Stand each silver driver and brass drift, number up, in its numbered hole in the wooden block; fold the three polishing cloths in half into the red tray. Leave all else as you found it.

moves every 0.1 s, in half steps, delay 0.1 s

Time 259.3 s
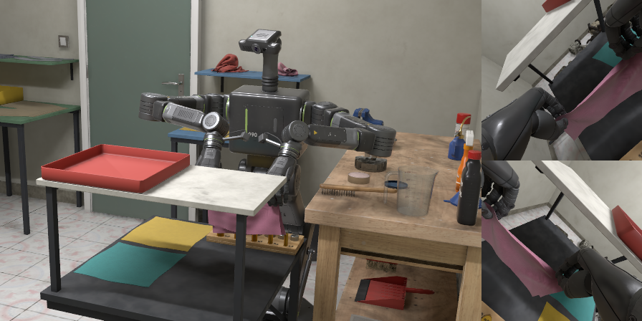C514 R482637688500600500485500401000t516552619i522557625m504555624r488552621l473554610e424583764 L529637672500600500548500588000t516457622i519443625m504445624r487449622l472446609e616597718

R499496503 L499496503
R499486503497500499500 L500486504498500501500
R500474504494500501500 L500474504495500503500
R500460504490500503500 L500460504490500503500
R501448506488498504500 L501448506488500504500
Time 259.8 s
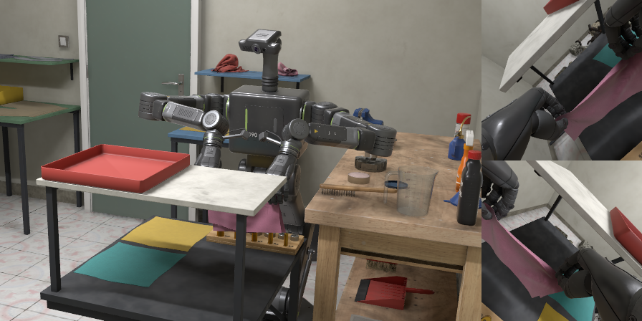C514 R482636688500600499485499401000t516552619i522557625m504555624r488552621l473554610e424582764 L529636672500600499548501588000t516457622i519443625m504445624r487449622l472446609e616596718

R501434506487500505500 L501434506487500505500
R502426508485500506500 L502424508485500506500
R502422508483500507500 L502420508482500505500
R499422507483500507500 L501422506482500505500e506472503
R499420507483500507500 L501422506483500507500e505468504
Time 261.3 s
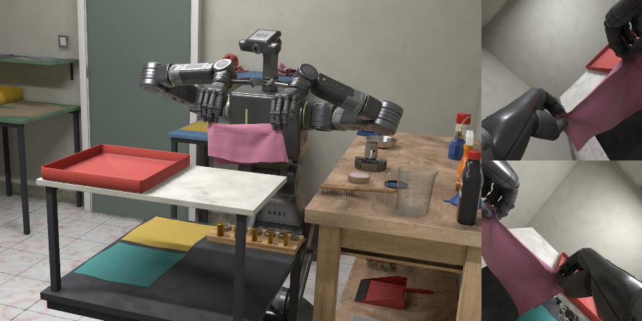C514 R482578689485588456489454412000t516552619i522557625m504555624r488552621l473554610e424557773 L529578673485588455544546577000t516456622i519442625m504446624r487449622l472446609e620578721

R498444505487500505500 L500442504487500505500
R497456504490500503500 L499456503490500503500
R499468503492500502500 L499468503492500502500
R499482503 L499482503
hold
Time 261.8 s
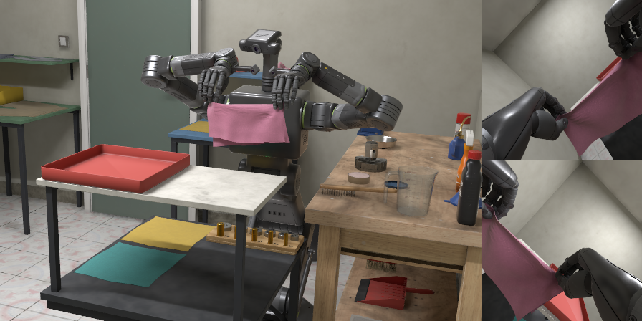C514 R482564689482582446491444418000t516552619i522557625m504555624r488552621l473554610e425553775 L529564673482582446542556571000t516456622i519442625m504446624r487449622l472446609e619574721

hold
hold
hold
hold
hold
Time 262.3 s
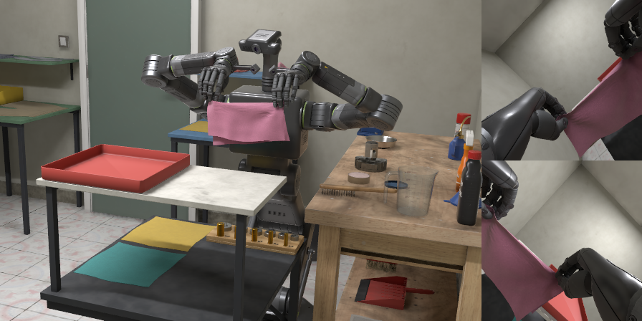C514 R482563689482582446491444418000t516552619i522557625m504555624r488552621l473554610e425553775 L529564673482582446542556571000t516456622i519442625m504446624r487449622l472446609e619574721

B497496501
B492485502
B485472503
B478461504
B473453505
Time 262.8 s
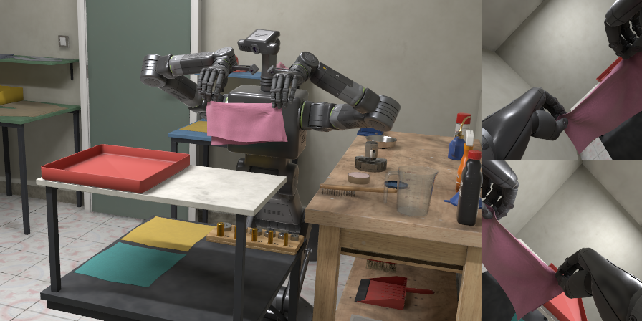C514 R481564691482582446491444418000t516552619i522557625m504555624r488552621l473554610e420553780 L528564675482582446541556571000t516456622i519442625m504446624r487449622l472446609e614574726

L494494510 B472449506
B472450507
B474454506
B479462505
B485473503
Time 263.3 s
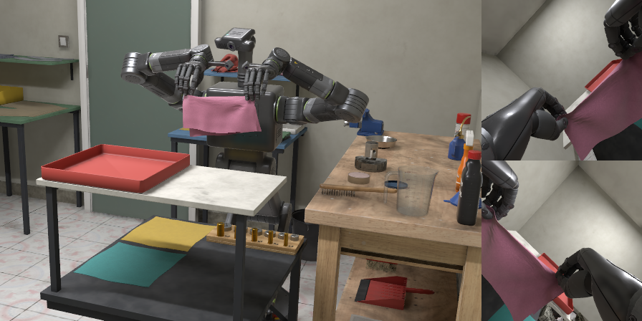C514 R460563715484582445493443418000t516552619i522557625m504555624r488552621l473554610e401553799 L507563701483582445540557572000t516456622i519442625m504446624r487449622l472446609e596574750

B492485502
B499492501
B508486503
B516473505
B522462507
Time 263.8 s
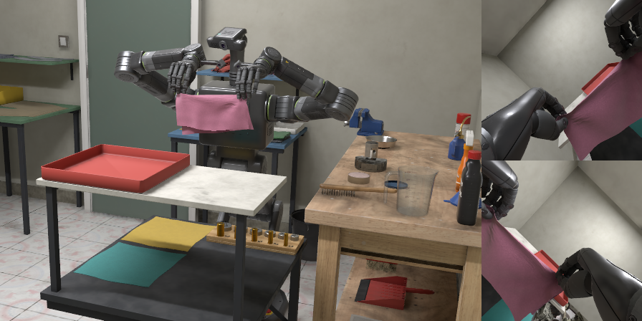C514 R455563720484582445494443418000t516552619i522557625m504555624r488552621l473554610e393553804 L503563706483582445539557572000t516456622i519442625m504446624r487449622l472446609e589574757

B524456508
R486500503 B523458507
B517468506
B509484503
hold
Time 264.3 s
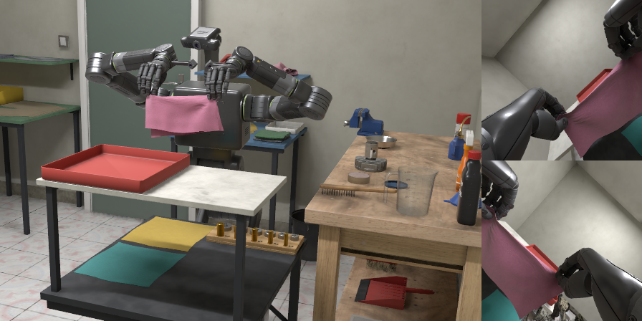C514 R430564713486582445495444417000t516552619i522557625m504555624r488552621l473554610e371553796 L478564700486582445538556573000t516456622i519442625m504446624r487449622l472446609e568574754

B499501500
B500500501
B501498501
B503496500
B503494500
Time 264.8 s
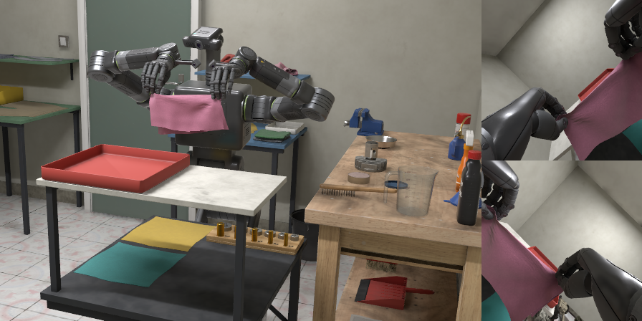C514 R434563713485582444497443418000t516552619i522557625m504555624r488552621l473554610e370553795 L482563701485582444537557573000t516456622i519442625m504446624r487449622l472446609e567574754

B503494501
B503494502
B504493502
B504492501
B504492501
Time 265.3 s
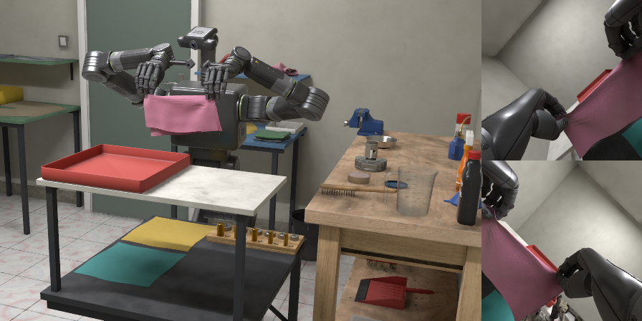C514 R430563712486582445496444418000t516552619i522557625m504555624r488552621l473554610e367553794 L478564700486582444537557574000t516456622i519442625m504446624r487449622l472446609e564574754

B505492502
B505491502
B505491502
B505491501
B505491502
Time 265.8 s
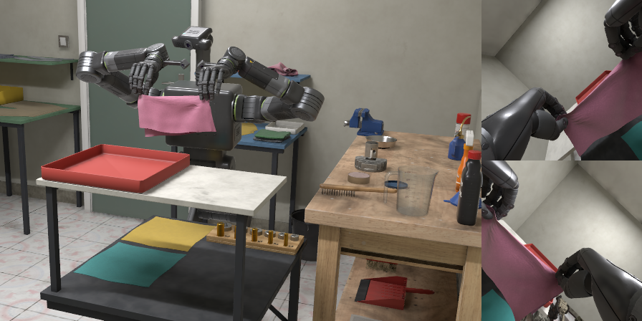C514 R425564710486582445497444417000t516552619i522557625m504555624r488552621l473554610e362553792 L473564698486582444537556574000t516456622i519442625m504446624r487449622l472446609e559574753

B505491502
B505491502
B505491501
B505490502
B505491502
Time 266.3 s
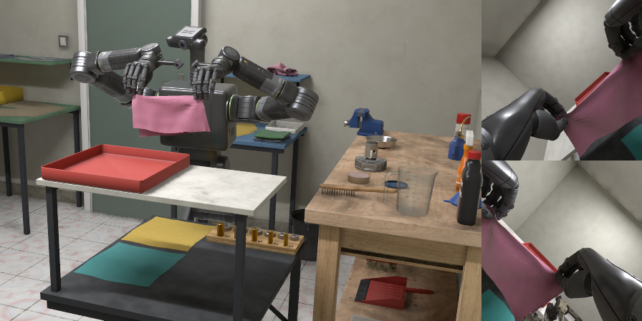C514 R420563709487582444498444417000t516552619i522557625m504555624r488552621l473554610e357553790 L469564697486582444536556574000t516456622i519442625m504446624r487449622l472446609e554574752

B505492502
B504493501
B504493501
B504493501
B503494501
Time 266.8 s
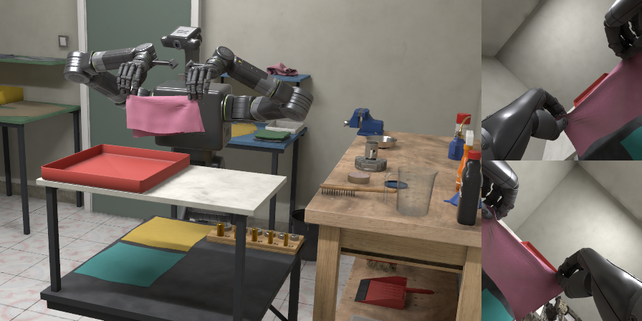C514 R416564707487582444498444417000t516552619i522557625m504555624r488552621l473554610e352553788 L465564695487582444536556574000t516456622i519442625m504446624r487449622l472446609e550574751

B502495501
B502496501
B502496501
B502497500
hold
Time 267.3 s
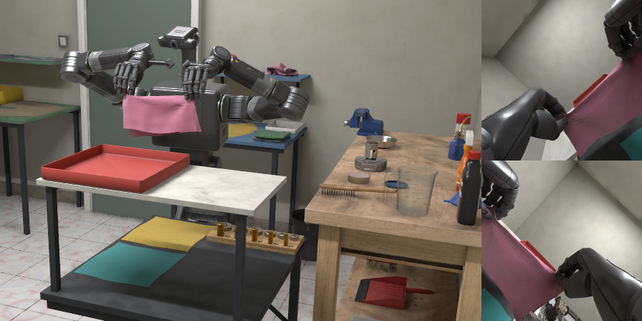C514 R414563706487582444498444417000t516552619i522557625m504555624r488552621l473554610e349553787 L462564695487582444535556575000t516456622i519442625m504446624r487449622l472446609e547574751

hold
hold
B500499501
hold
B501499500
